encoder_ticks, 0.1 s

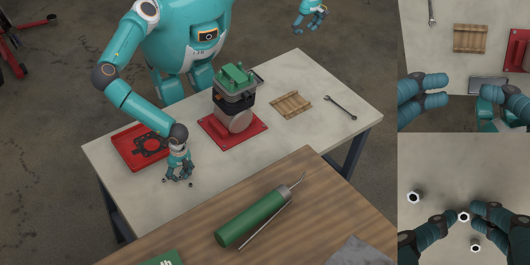R joints 83 76 -85 90 89 -63 -58, 506 -370 17, 0 -1 -100, -4 100 0, 15, tips 0 -16 145, 12 15 147, -12 16 147. L joints 121 85 -72 114 -66 99 -32, 423 248 352, 1 0 -100, -1 -100 0, 32, tips 0 25 129, 12 -24 130, -12 -24 130. Torso joints 423. Base. Camera 1367 -857 1374, -55 37 -75, 56 83 -1
2997,2912,1085,3074,3065,1330,1386,15,0,-16,145,12,15,147,-12,16,147,3424,3013,1226,3342,1302,3178,1684,32,0,25,129,12,-24,130,-12,-24,130,423,0,0,2048

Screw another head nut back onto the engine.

2996,2910,1085,3072,3064,1331,1386,6,0,-11,145,12,10,147,-12,11,147,3424,3012,1226,3342,1301,3178,1684,32,0,26,130,12,-24,130,-12,-24,130,423,0,0,2048
